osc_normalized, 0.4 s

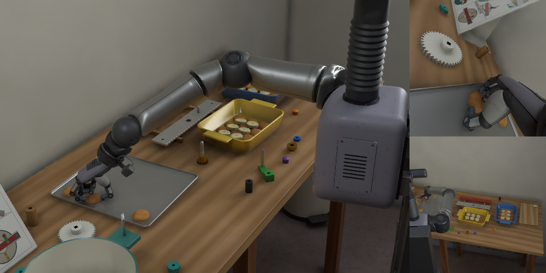R 642 36 2, 0 0 -100, 91 41 0, 21, tips 14 15 91, 14 61 91, 6 36 62, -8 34 55. Base. Camera 13 1039 822, 28 -82 -49, -95 -31 -3

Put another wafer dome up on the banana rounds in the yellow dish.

[0.000, 0.000, 0.000, 0.000, 0.000, 0.000, 0.58, 0.007, 0.027, -0.006, 0.000, -0.020, -0.001, 0.000, 0.000, -0.027, 0.000, 0.000, -0.010, 0.000, 0.000, 0.000]
